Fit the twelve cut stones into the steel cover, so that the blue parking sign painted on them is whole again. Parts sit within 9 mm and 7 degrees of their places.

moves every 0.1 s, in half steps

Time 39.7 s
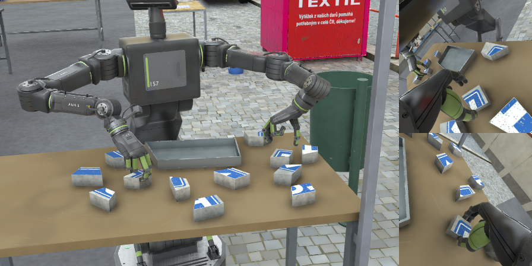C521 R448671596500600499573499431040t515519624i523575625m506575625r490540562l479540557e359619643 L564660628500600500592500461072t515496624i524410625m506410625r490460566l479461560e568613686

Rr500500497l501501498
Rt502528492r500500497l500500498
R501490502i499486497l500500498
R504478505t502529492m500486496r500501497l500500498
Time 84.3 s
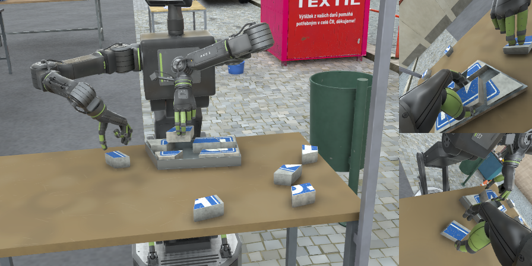C521 R424662636500600499576500565060t515509625i524584626m506584625r490540566l478539560e361611675 L478658658501600499496501600052t515487625i524420625m506420625r490458556l478458550e547583668

R503538501 L499514504499498498500
R503540501 L501522504
R503534501t500506500i500495500m500494500e503506497 L503526503502498499500
R503520501t500512500i500489500m500488500 L503526503
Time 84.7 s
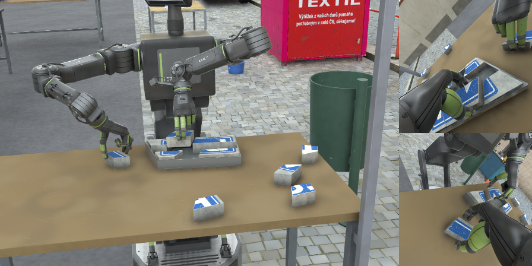C521 R424670636499600500576500565058t515510625i524583626m506583625r490540566l478539560e362613674 L478663658502600500495500600052t515487625i524420625m506420625r490458556l478458550e545586667

R503506501t500512500i500488500m500488500 L504524505504500501500
R501500504t500511500i500489500m500493500 L501518504
Rt500500499i500499500m500499500 L501514504
Rt501511498i499495499m500495498r500500498l501500498 L501506504500500500500
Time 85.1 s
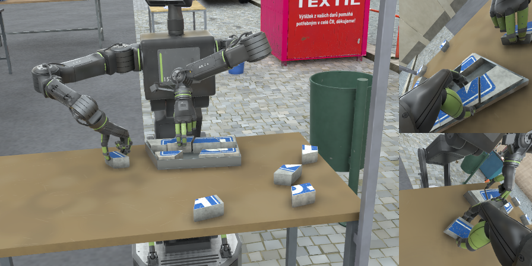C521 R424671635500600500576501565043t515517625i524574626m507575626r490540566l478539560e362613674 L478669658502600502495498600052t515487625i524420625m506420625r490458556l478458550e545590666

Rt502523495i499491498m499490497r500500497 L503500501
Rt503530492i498487496m499487495l501500497 L503498501
Ri499487497r500500497l501500497
Rt502530492i499484497m500485496r500500497
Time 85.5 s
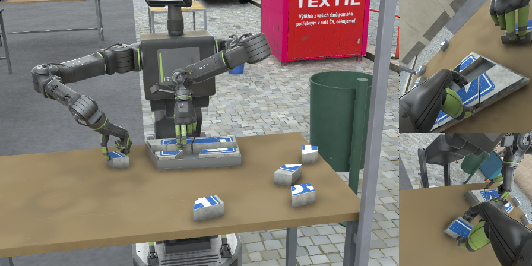C521 R424672635500600500576500565040t515519624i523574625m506574625r490540563l479539557e362613674 L479670658502600502495498600052t515487625i524420625m506420625r490458556l478458550e545591665

Rt502529492i499484497r500500497l501500498 L501494504
Rr500500497l500500498
hold
Rr500500497l500500498 L501498502t501484498i499508499m500508498
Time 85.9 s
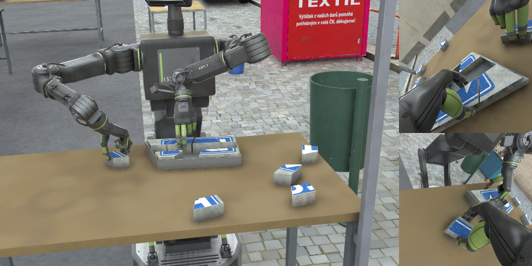C521 R424671636500600500576500565040t515518624i524574626m507574625r490540560l479539554e362613674 L479670658502600502495498600052t515487625i524420625m506420625r490458556l478458550e545591665

L501498504t500499500i500501500m500501500
R503494501 L502496506t500502500i500498500m500498500
R503486501r500501498l500501499 L503496508t500504500i500496500m500496500
R509466501500506500500 Lt500508500i500492500m500492500r500501502l500501501
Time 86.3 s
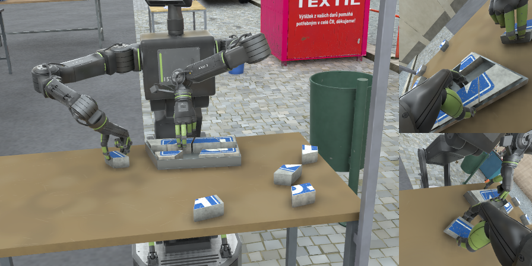C521 R424671635500600500576500565040t515518624i524574626m507574626r490540558l479539553e362613674 L478670659502600502495498600057t515490625i524418625m506417626r490458556l478458550e545591665

R520444502499518498500 L502494506t500506500i500492500m500492500r500503503l501502505
R536432501499534498500m499485495r499501499l500501499 L503490503t500503500i500496500m500496500r500501506l500501504
R551436500500550500500 L503484501r500501504l501502504
R565450499498564501500e492478509 L511468494500498500500t501498500i500502500m500502500r500500507l501501505e516474509
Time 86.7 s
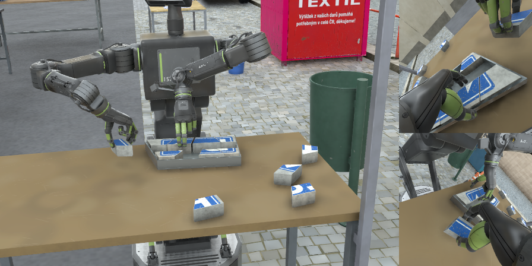C521 R431659635500600500589500546040t515518624i524574626m506574626r490541556l478541551e360610675 L479668659502600502495498600069t514495625i524411625m506411626r490460561l478460555e545590666

R571474499498572501500r500502499l500501499e494480508 L528450482500492500500t501488500i500506500m500507499r500500503l501501503e534462518
R574488501500574500500e499484503 L552444466500484500500t501496500i500502500m500502500r500500503l500500503e558464527
R575496498500576500500 L579454446500476500500t501487499i499507500m500507499r500499499l500500499e574478532
R575498498498574501500 L595468432498470501500t500506499i500498500m500497500r500500502l500500501e579490535
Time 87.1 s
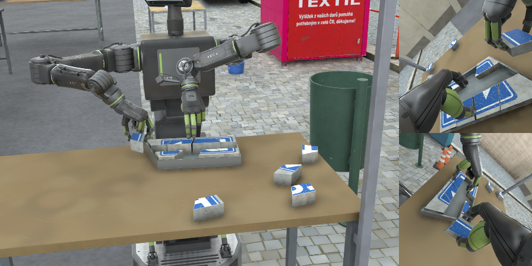C521 R446656635499600501600501493040t515518624i524574626m506574626r490543556l478542551e360605675 L489658652501600502484498599057t516488625i524415626m506415625r490460565l479461558e557583671

R571496499497568499500 L600480428498468501500e573498535
R565496499497566499500 L599486431498468501500t499509500e559504533
R563496500498566501500e543494458 L595490432499470498500e552506529
R565496499498566501500e556508447 L597492432499470498500e544510525
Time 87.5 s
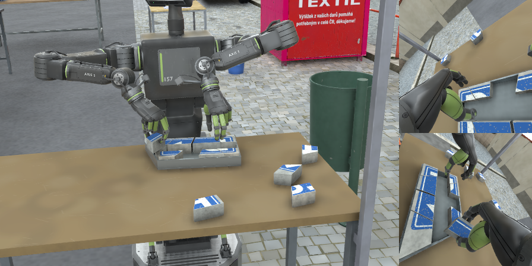C521 R460656634499600500585501447040t515518624i524574626m506574626r490543556l478542550e367602669 L510654636500600502461498592066t515494624i524413625m506413625r490460566l479461559e571583679

R569496498497570499500e575504439 L604496425497466499500e539512523
R573496497497574499500e596492434 L609500421497464499500e531516517
R575498496497576499500e615490434 L612504420497464499500e523518511
R573500497497574499500e626492443 L613508422497464499500e514520504
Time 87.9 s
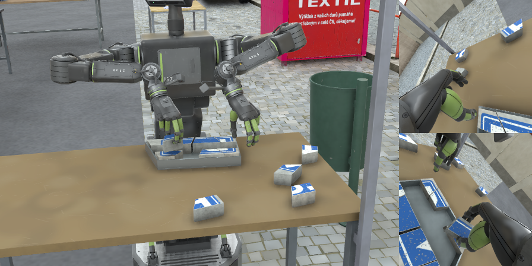C521 R476656633500600500546500411040t515519624i524574626m506574626r490543556l478542550e387601655 L533655619500600502439499579066t515494624i524413625m506413625r490460566l479461559e578586682

R563504498497564499500 L611512421497466499500e505522496
R550506498498552501500 L607516422497466499500e496526487
R532504500500536500500 L591516432497470499500e487526481
R515500501500520500500 L572514444497476499500
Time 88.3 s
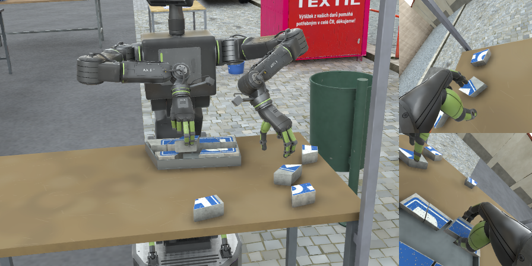C521 R487658633500600500509500400040t515519624i524574626m506574626r490543556l478542550e408601649 L557658602499600501421499562066t515494624i524413625m506413625r490460566l479461559e578591681

L545508466497484499500
L520502483497492499500
L503500495497496499500
hold
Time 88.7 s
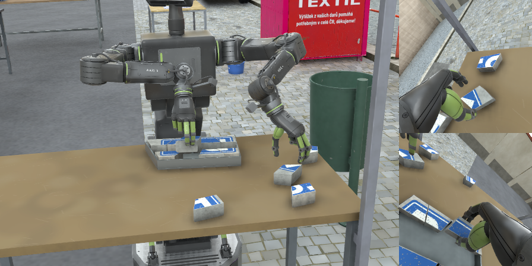C521 R488658633500600500505500400040t515519624i524574626m506574626r490543556l478542550e410601648 L564660597500600500416500555066t515494624i524413625m506413625r490460566l479461559e576594679

hold
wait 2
L496496501
R496498501
L496496501
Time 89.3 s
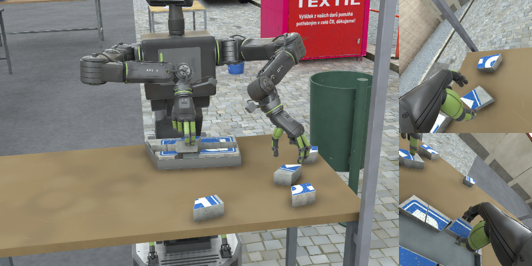C521 R488658633500600500505500400040t515519624i524574626m506574626r490543556l478542550e410601648 L563660597500600500416500555066t515494624i524413625m506413625r490460566l479461559e576594678

hold
hold
hold
R499498503 L497504503
R499502503 L497512503
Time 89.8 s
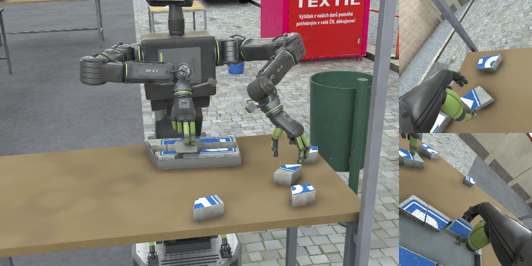C521 R487658633500600500506500400040t515519624i524574626m506574626r490543556l478542550e409601648 L563660597500600500416500555066t515494624i524413625m506413625r490460566l479461559e576594678

R499508503 L497526503
R499516504498500501500 L499538503
R499522504494500500500 L499540503
R497526505491500499500 L498532501t500493500i500506500m500506500
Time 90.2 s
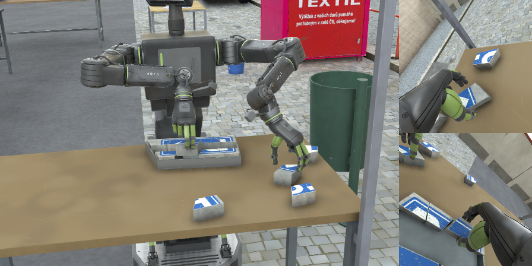C521 R488662633499600498505498400040t515519624i524574626m506574626r490543556l478542550e410603648 L563668597500600500416500555066t515494624i524413625m506413625r490460566l479461559e576598677

R497526505489500499500 L499520503t500487500i500512500m500512500
R496526506487500500500 L499508503t500487500m500512500
R497520505487500500500 Lt500498500i500503500m500504500
R497514505491500499500 Lt500494499i500501499r500500499
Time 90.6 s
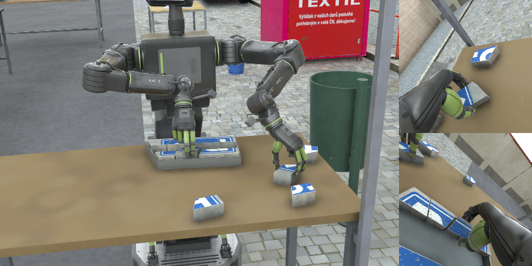C521 R487668633500599489505489401040t515518624i524574626m506574626r490543556l478542550e412607648 L563671597500600500416500555049t515486625i524422626m506422625r490460566l479461559e575600677

R499508504 Lt501482497i499506499m500505498r500500497l500500498
R499502503 Lt502471494i499512498m500511497l501500497
R498498501 Lt502474494r500500497
Lt502472493i499516497m500515496r500500497l501499497
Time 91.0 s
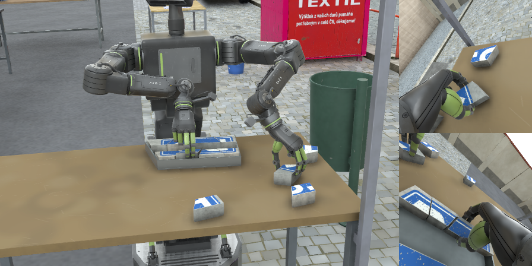C521 R487669634500599488505488401040t515518624i524574626m506574626r490543556l478542550e412609648 L563671597500600500416500555047t515483624i524421625m506421625r490460563l479461557e575600677

Lr500500497
Lr500500497l500500498
R499498503t502523495i499488497m500489496 Lt503472493r500500497l500500498
R498498501t500508499i499496499m500496499
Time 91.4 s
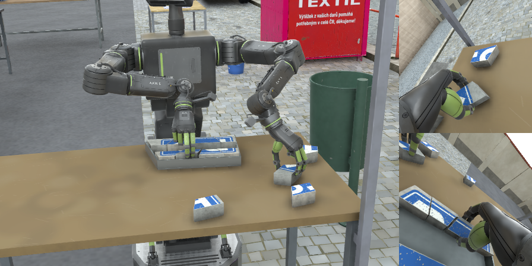C521 R487670633500599488505488401040t515518624i524574626m506574626r490543556l478542550e412609648 L563671597500600500416500555046t515483624i524422625m507421625r490460560l479460554e575600677

R497498499t500499500i500501500m500501500 Lr500499497l500499498
R499498496t500497500i500503500m500503500
R500498494t500495500i500505500m500505500
R499496496t500493500i500508500m500508500r500498504l500498504 Lr499499499l500499499
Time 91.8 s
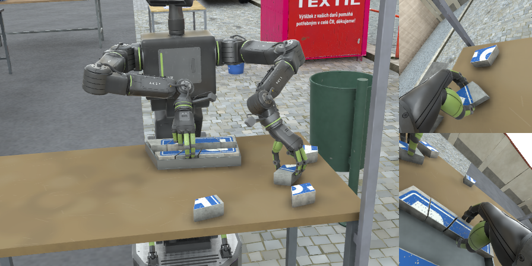C521 R487670632500599488505488401047t515515625i524577626m507577626r490543556l478542550e412609648 L563671597500600500416500555046t515483624i524422625m507422625r491459557l479459552e575600677

R497492499i500506500m500506500l500499503
R498486501t500498500i500503500m500503500r500498507l501498506 L497490503
R496478501t500496500i500505500m500505500r500500504l501499502e498482501 L493478504r500499499e496484499
R491458499500498500500t500496500i500505500r500500503l500500502e491470503 L480454509499504498500
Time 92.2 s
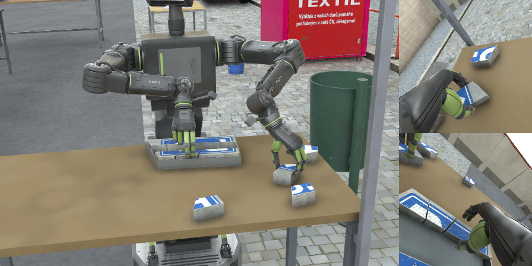C521 R487667632500599488505488401058t515510625i524583626m507583626r490541562l478540556e411607648 L563670597500600500416500555046t515483624i524422625m507422625r490458557l478459551e575599677

R483442493500494500500r500500502l500500502e475466506 L460434518499510498500
R460440475503488501500r500500502e439468514 L431430534500518500500
R435450456506482500500r500500502e403472526 L408438546500524500500
R409468438508476499500r500500502l500500502e379486541 L393462551500530500500
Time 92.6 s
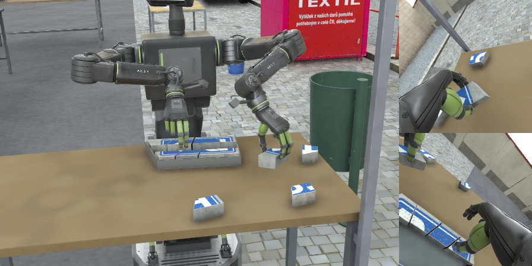C521 R480656626500599490514490401066t515506625i524587626m507587626r490541564l478540558e399600651 L550657603500600500424500565046t515483624i524422625m507422625r490458556l478459551e576590679

R394484424509472501500 L385482553500532500500
R389498419511468503500r500499501l501500501 L384494556501532502500
R394504422509468501500 L384496556501530502500e469488483
R406508432507472502500 L386496555501530502500e459486478
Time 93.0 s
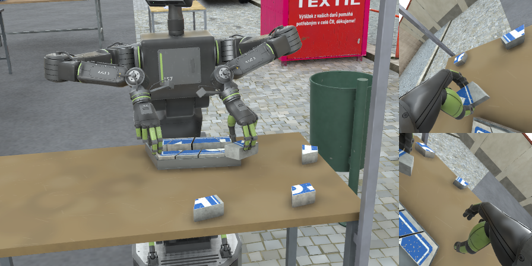C521 R457654609501600497535497406066t515506625i524587626m507587626r490540566l479540559e375601662 L524655615500600499441501581046t515483624i524422625m507422625r490458556l478459551e571587677

R425510447505478503500 L386496557500532500500e452488476
R453506467503486501500 L388496556500532500500e447492475
R478502484501492502500 L386496557501532502500e443494475
R494498496 L388496556501532502500e437494475
